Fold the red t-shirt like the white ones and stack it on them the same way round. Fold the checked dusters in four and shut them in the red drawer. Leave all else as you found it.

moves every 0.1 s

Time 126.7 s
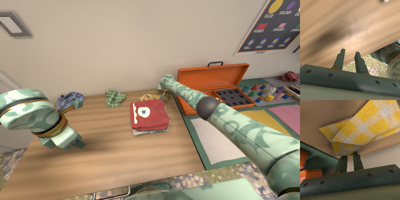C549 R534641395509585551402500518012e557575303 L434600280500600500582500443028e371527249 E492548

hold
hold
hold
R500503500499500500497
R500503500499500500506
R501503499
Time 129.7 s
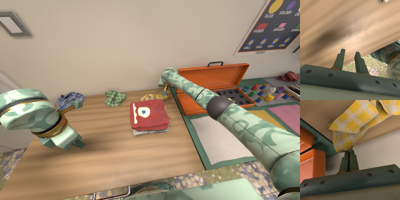C549 R534625393507584554401500513002e569575302 L434600280500600500582500443028e371526249 E492548

R497465495501497500500
R497465496502497500500
R496464496502497500500
R496464495502496500500
R496465495503496500500
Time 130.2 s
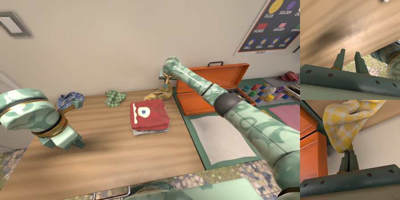C549 R532607390504582557400499507002e574572303 L434600280500600500582500443028e371526249 E492548

R495465495503496500500
R494465495503496500500
R493465495503496500500
R494466495503496500500
R493465494503496500500
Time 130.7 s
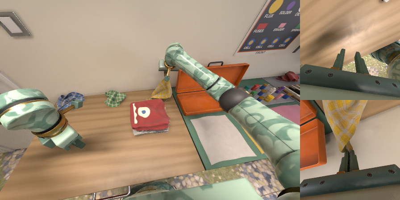C549 R529589388499578562400499500002e577567305 L434600280500600500582500443028e371526249 E492548

R493466493502496500500
R492466493503497499500
R492466492503497499500
R492466491503496500500
R493466491503496501500
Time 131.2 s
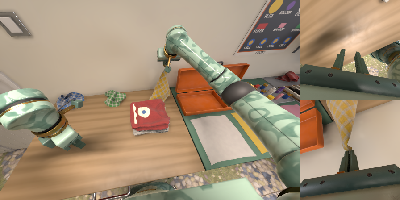C549 R524571384496575566400500494002e578561307 L434600280500600500582500443028e371526249 E492548

R493467490504496501500
R492467489504496500500
R493467489504496500500
R494467488503496501500
R494468487503496501500
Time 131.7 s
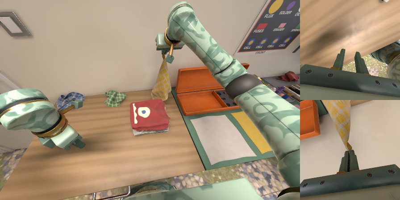C549 R521554379490570571401499486002e578554308 L434600280500600500582500443028e371526249 E492548

R493468485504496501500
R493469484504496500500
R493469482504496500500
R492472480504495501500
R491476477504495501500
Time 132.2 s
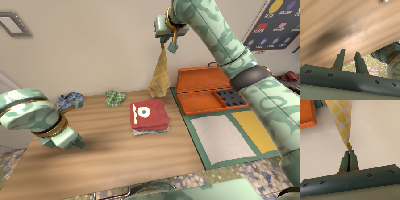C549 R517538370484564575402500479002e579548309 L434600280500600500582500443028e371526249 E492548

R491481473504494501500
R490487470504494501500
R490491467504493502500
R490493466504493501500
R491494466503494501500
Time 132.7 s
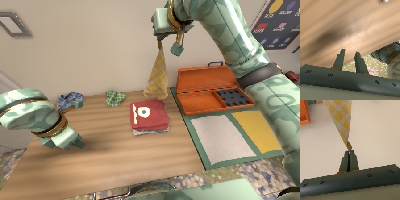C549 R512531354474558577405500468002e582545308 L434600280500600500582500443028e371527249 E492548

R492496466502494501500e503496499
R492497466502495501500
R493498467502495501500
R494499472502496501500
R496500480501497501500
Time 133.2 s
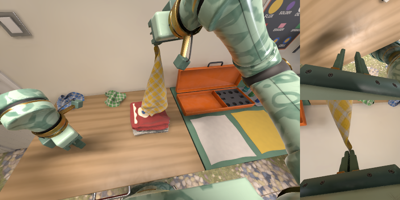C549 R507530338466553578408500460002e584541308 L434600280500600500582500443028e371527249 E492548

R497500489500498500500
hold
hold
hold
hold
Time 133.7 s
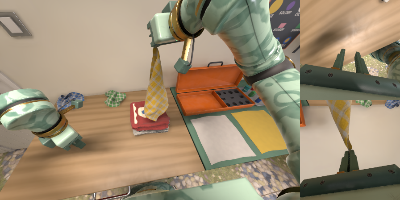C549 R507530335465553577409500459002e584540308 L434600280500600500582500443028e371527249 E492548

hold
hold
hold
hold
hold
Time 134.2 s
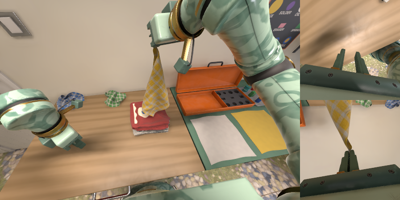C549 R507530335465553577409500459002e584540308 L434600280500600500582500443028e371527249 E492548

hold
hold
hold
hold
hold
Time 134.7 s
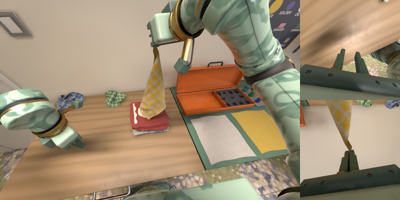C549 R507530335465553577409500459002e584540308 L434600280500600500582500443028e371527249 E492548

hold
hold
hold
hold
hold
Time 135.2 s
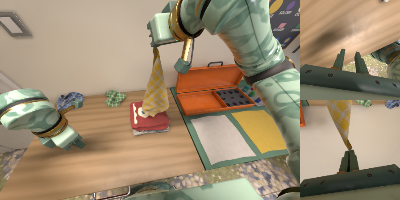C549 R507530335465553577409500459002e584540308 L434600280500600500582500443028e371527249 E492548

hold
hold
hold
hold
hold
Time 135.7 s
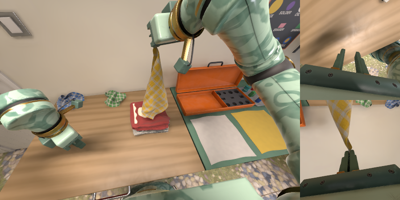C549 R507530335465553577409500459002e584540308 L434600280500600500582500443028e371527249 E492548

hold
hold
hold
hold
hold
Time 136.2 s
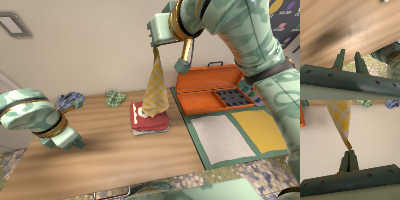C549 R507530335465553577409500459002e584540308 L434600280500600500582500443028e371527249 E492548

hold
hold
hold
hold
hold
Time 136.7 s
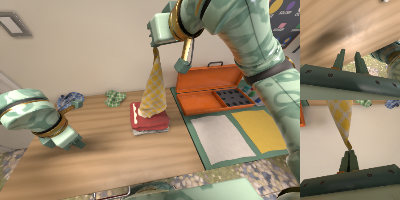C549 R507530335465553577409500459002e584540308 L434600280500600500582500443028e371527249 E492548

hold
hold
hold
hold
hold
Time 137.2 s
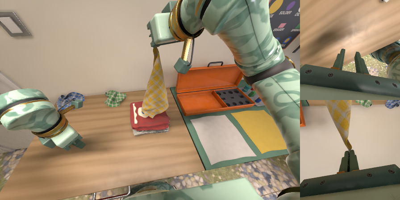C549 R507530335465553577409500459002e584540308 L434600280500600500582500443028e371527249 E492548

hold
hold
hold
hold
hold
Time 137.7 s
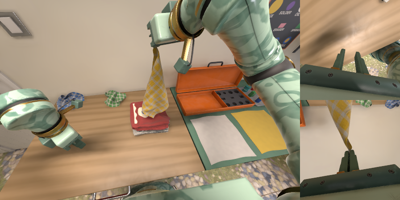C549 R507530335465553577409500459002e584540308 L434600280500600500582500443028e371527249 E492548

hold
B499504500
B498512501
B497520501
B496527502
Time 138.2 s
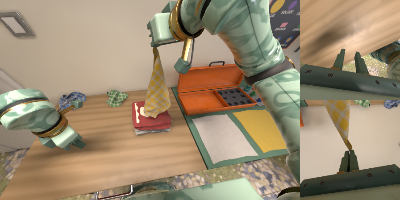C549 R507530335465553577409499458002e584540308 L434600280500600500582500443028e371527249 E492548

R499499499 B494534503
B493540503
B493545503
B492549503
B491551503
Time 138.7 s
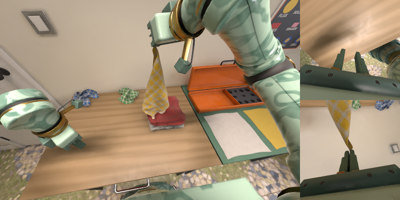C549 R507530335465553577409500459002e584540308 L434600280500600500582500443028e371527249 E492548

B491553504
B491553504
B491551504
B492549503
L501499500 B493546503
